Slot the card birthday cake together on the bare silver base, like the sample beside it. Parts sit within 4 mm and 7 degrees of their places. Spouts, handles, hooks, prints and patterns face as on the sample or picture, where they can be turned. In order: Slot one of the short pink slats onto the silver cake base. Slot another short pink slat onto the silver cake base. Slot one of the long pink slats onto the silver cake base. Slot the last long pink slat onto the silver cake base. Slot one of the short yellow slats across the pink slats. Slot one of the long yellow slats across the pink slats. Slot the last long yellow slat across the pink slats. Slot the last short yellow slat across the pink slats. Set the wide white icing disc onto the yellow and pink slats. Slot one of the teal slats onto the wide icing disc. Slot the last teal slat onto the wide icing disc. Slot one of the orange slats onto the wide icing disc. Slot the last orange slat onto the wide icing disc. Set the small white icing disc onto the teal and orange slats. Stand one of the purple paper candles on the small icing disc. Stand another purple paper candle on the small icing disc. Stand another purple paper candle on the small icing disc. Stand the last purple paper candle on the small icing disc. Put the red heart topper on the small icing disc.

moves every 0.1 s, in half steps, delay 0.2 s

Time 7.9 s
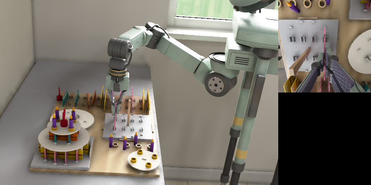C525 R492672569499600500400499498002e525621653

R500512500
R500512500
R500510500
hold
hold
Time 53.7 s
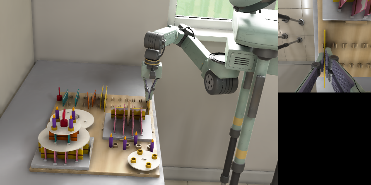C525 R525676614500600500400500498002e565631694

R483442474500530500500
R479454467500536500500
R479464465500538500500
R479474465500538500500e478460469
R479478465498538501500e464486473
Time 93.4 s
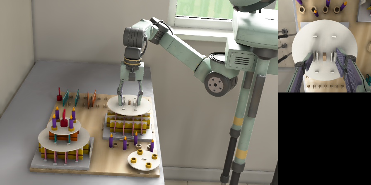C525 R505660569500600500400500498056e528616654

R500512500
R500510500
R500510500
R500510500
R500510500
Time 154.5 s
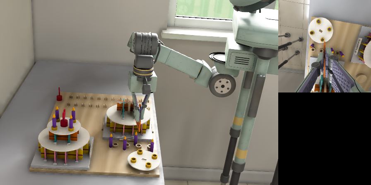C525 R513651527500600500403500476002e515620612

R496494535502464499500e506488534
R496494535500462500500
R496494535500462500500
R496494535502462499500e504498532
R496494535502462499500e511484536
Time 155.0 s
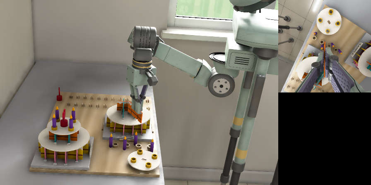C525 R512649537500600500417499444002e516620621

R496494535500464500500e508492533
R496494535499464498500
R496496535501462497500e506500532
R496496535502464499500e513486536
R496496535500462500500e510496532
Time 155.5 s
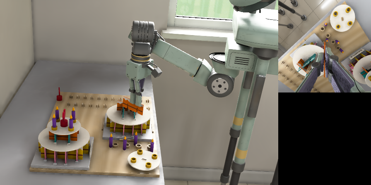C525 R510647546500600500442500418002e517619630

R496498535500462500500e508504531
R494500535500462500500e513492536
R497500537502462499500e513494534
R496500535502462499500e508506531
R496506535500464500500e513500534
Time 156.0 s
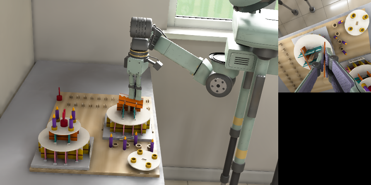C525 R510647556500600500474500403002e521617640

R496512533500464500500e514500538
R499518523500474500500
R498522515500484500500
R498516507
hold
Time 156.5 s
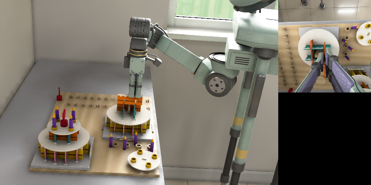C525 R509650563500600500500500400002e523619646

hold
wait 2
R502504499
R503508497
R501510497502500499500
R499510498
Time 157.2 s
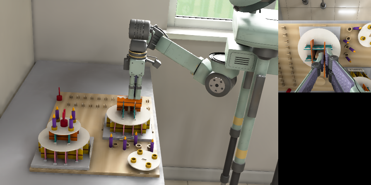C525 R509652563500600500502500400002e522621647

R500512500
R500512500
R500512500
R500514500
R500514500
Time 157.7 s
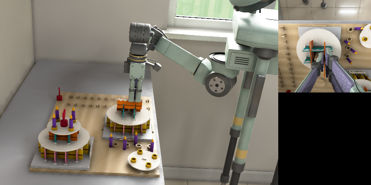C525 R509654563500600501502501400002e522622647

R500514500
R500514500
R500514500
R500514500
R500514500
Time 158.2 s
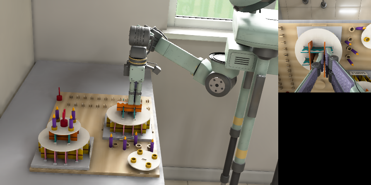C525 R509657563500600501502501400002e521623648

R500514500
R502516499
R503512501
hold
hold
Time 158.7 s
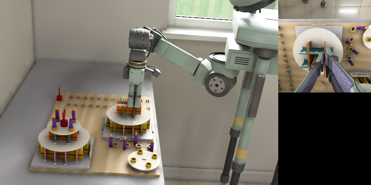C525 R509660563499600501502501400002e521624648

hold
R500500500500500500500
hold
hold
hold
R500500500500500500525
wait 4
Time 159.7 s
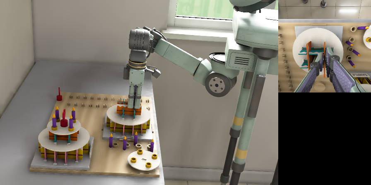C525 R509660563499600501502501400010e521625648

hold
R500498500
R500488500
R502480506
R501484516
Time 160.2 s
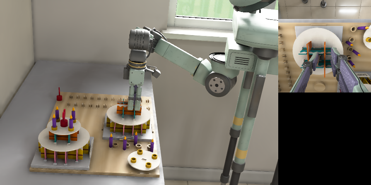C525 R509660563499600501502501400031e521624648

R496492526e518484524
R489498526499500498500e522478524
R484500517e516484516
R480502508
R482506502
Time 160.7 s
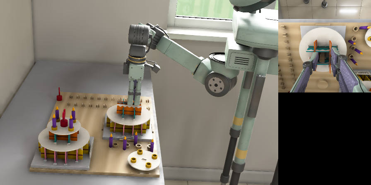C525 R508657568500600500502500400031e525620653

R489510499
R498510501
R501512502
R500516500
R500516500
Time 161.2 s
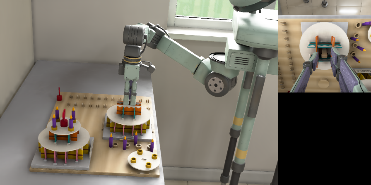C525 R504658569500600500502500400031e525621653

R500514500
hold
R500502500500500500500
hold
hold
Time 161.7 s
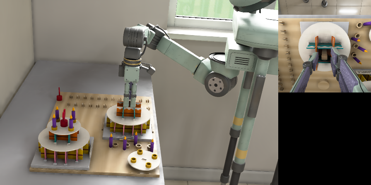C525 R505660569500600500502500400031e525622654

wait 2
R500478500
R503456495
R508450472
R513460448500500500540
R518492425500500500540
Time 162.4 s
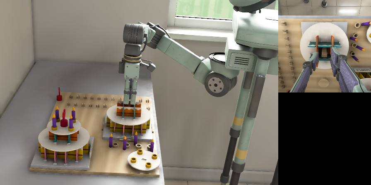C525 R505654568500600500502500400031e525619651

R523522413500500500540
R524540409500500500540
R523544411500500500540
R524548409500500500540
R522548409498500501540
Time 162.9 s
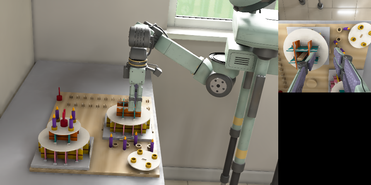C525 R510656546500600500502500400055e519617631

R523546411498500501540
R523546413499500503540
R522544416498500501534
R519540427
R514530445
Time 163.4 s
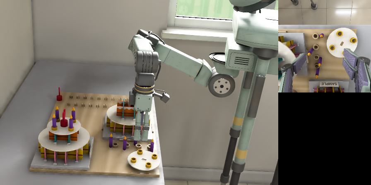C525 R517669522500600501502501400099e515620609

R510518465
R503508482
hold
R500502500
hold
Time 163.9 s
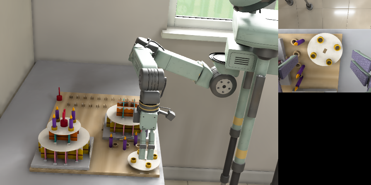C525 R519675511500600500502500400120e515622601

R500502500
R500514500
R503530501
R501540502
R500542500
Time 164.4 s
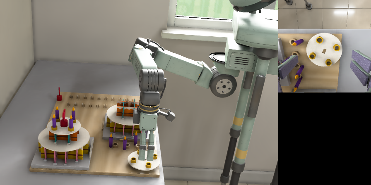C525 R520677511500600500502500400120e515624601

R500538500
R500532500
R500524500
R502516499
R500508500
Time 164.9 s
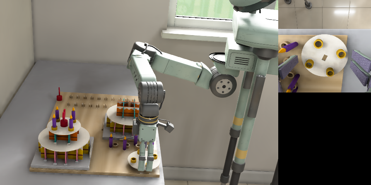C525 R520686512500600500502500400120e514628602

hold
hold
R500500500501500502487
hold
hold
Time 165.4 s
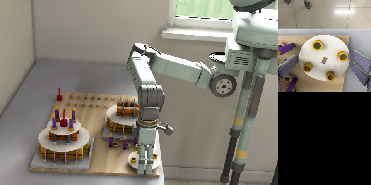C525 R520688511500600500502500400120e513629602

hold
hold
hold
hold
hold
hold
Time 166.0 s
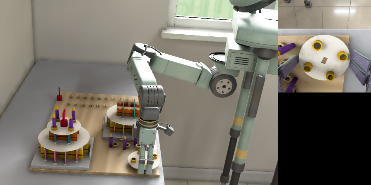C525 R520688511499600500502500400111e513629601

hold
R501476502
R498450507499504498500
R495428525499514498500
R488418542500524500500
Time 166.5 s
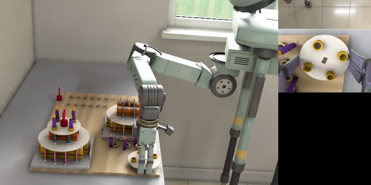C525 R520685512500600500501500400108e514626602

R486426555500530500500
R484444562500536500500
R485460566502538499500e504490560
R483468566502538499500e501502556
R483476566500538500500
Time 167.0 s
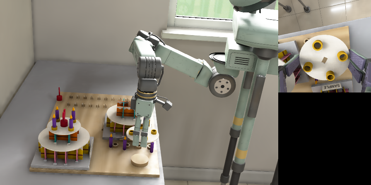C525 R516667525499600499475499403108e516618616

R481480567500538500500
R482480564502536499500
R482480564502536499500
R483482566502538499500
R482484569500538500500
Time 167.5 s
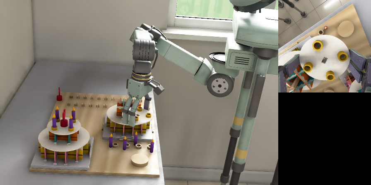C525 R512661541499600500446500416108e519616630

R483486566500538500500
R482488564500538500500
R484496564501536497500
R485504559501532497500e516512545
R488514542500524500500e499534532
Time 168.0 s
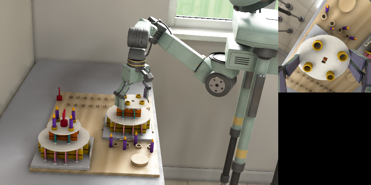C525 R507656561499600500418499443108e527612649

R494522521500512500500e495530518
R499516509502504499500e498512507
Re498502501
R500500500
hold
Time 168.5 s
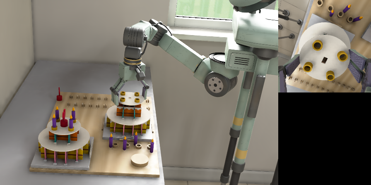C525 R505660569500600500410500456108e527618654

hold
R499504498
R501508496502502499500
R501510497
R499508498500500500500
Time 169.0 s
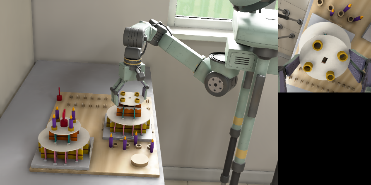C525 R505660569500600500410500456108e527618654

R500508500
R500510500
R500510500
R500510500
R500510500
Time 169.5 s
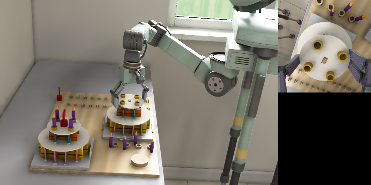C525 R505663568500600501410501457108e526619654

R500510500
R500510500
R500508500
R500504500
R500504500
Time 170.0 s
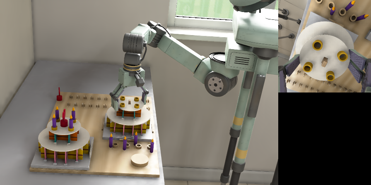C525 R505665568500600501410501457108e526620654

hold
hold
R500500500
hold
hold
hold
R500500500500500500512
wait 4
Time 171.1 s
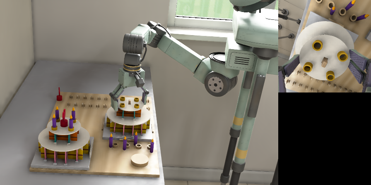C525 R505666568500600501410501457116e526620654

hold
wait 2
R500484500
R502466493500502500500
R509458470500510500500
R516462443500520500460
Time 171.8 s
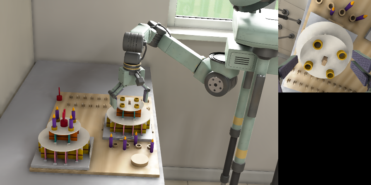C525 R505662568500600501410501457120e526618653

R518476423500526500460
R519492414500528500460e470498425
R522508416498528501460e469512428
R519520427498526501460e482504441
R514530445499520503460e488504455
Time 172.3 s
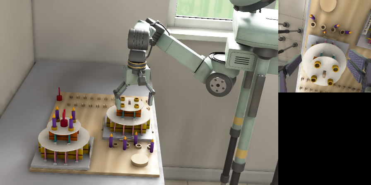C525 R509657550501600501403501476104e523613639

R510538463499512503460e482522470
R504538480498506501460e481536485
R501532491500502500460e484534495
R501516497500500500464e492520500
hold
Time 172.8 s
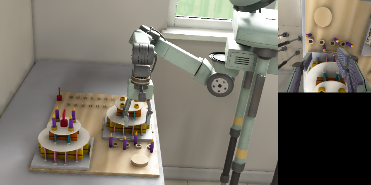C525 R512666539500600501401500490053e517619628

hold
hold
R501516502
R501532504
R501540502
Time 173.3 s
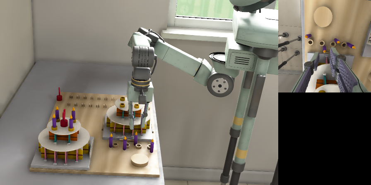C525 R512668539500600500401500490027e516621628

R500540500
R500540500
R500538500
R500530500
R500518500
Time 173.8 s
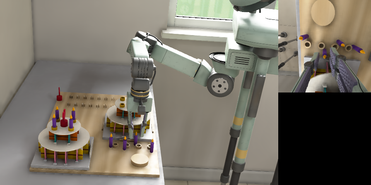C525 R512679539500600501401500490027e515625629

hold
hold
R500500500500500500483
hold
hold
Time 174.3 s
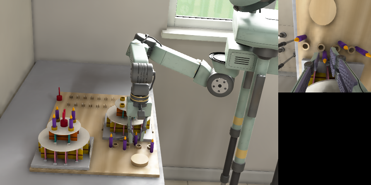C525 R512681539500600500401500490025e515627629

hold
hold
hold
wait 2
R500476500
R500450500
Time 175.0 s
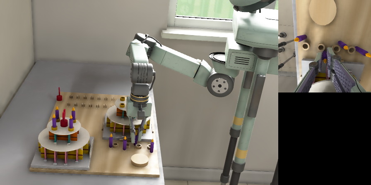C525 R512681539500600500401500490010e515627629

R498422507
R494406514
R487402531
R479414548
R471428568
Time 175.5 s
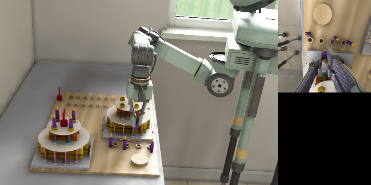C525 R511661543500600500401500490010e518618631

R467446582
R463462591
R462474594
R467490582
R471502570
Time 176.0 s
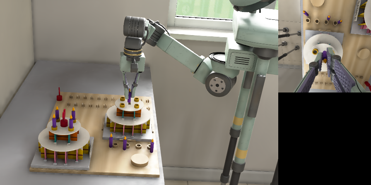C525 R502647564500600500401500490010e524615647

R483516545
R492526521
R496518508
R499506503500502500500
hold
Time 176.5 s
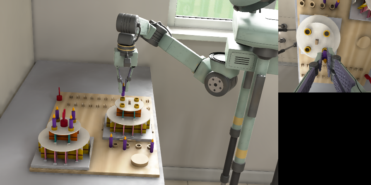C525 R498650575500600500401500490010e527619655

hold
hold
R501504497499500498500
R501508496
R499510498501500497500
R500508500
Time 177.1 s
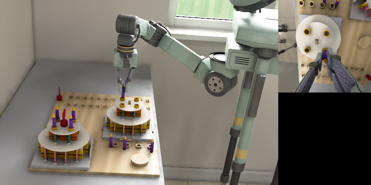C525 R498651575501600500400501490010e527620655

R500508500
R500510500
R500512500
R500510500
hold
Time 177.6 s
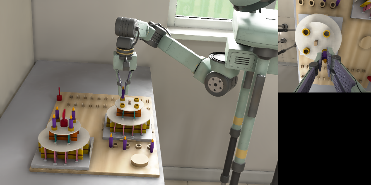C525 R498653575501600501400501490010e526621655

R500504500
hold
hold
R500502500500500500512
hold
hold
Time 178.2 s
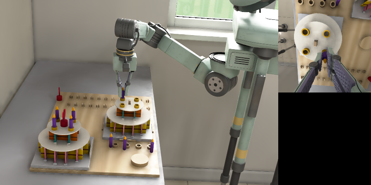C525 R498654575501600500400501490010e526621655

hold
hold
hold
R500480500
R499456498
R501432496
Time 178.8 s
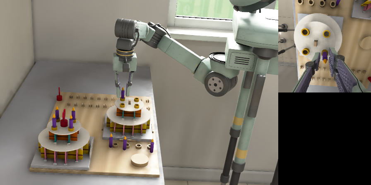C525 R498653575501600500400501490022e526620655

R502422487500500500504
R505448456
R508492431
R510530417
R508550420
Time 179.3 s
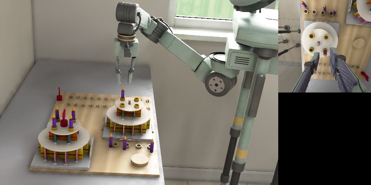C525 R499640566501600500400501490026e525612645

R510560424499500503500
R508562424
R508562424
R508562426
R509556434e480528450
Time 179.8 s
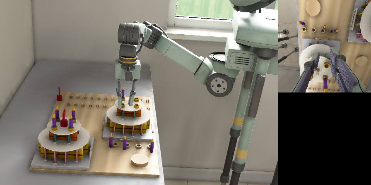C525 R501655545501600501400501491026e519616630

R507550441
R503536457
R503522470
R502510485
hold
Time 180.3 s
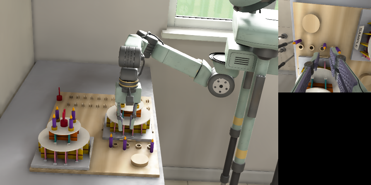C525 R503666531501600500400501490026e515621619

hold
hold
R500516500
R500532500
R500540500500498500500
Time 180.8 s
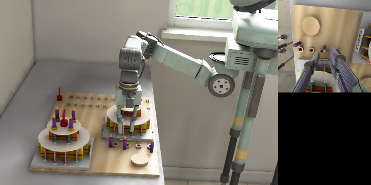C525 R503668531500600500400500490026e515622619

R502540499
R500540500
R500540500
R500528500
R500518500
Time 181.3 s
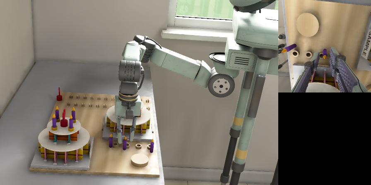C525 R503679531500600500401500490026e513627620

R500508500
hold
R500500500
R500500500500500500483
hold
hold
